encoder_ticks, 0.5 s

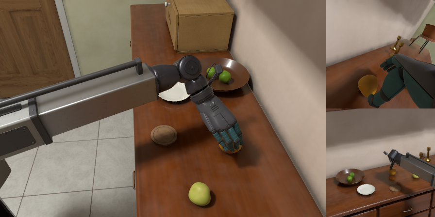R joints -50 94 257 139 75 -83, 666 561 94, 26 23 -94, 80 -59 7, 83, tips 15 -2 122, 21 96 121, 4 97 123, -12 97 120, -28 97 101. Torso joints 634. Camera 725 -1 671, -32 67 -67, 90 44 0
1475,3122,257,3627,2905,1104,83,15,-2,122,21,96,121,4,97,123,-12,97,120,-28,97,101,634

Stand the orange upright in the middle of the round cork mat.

1477,3075,276,3620,2865,1130,83,15,-3,122,21,96,121,4,97,123,-12,97,120,-28,97,101,634
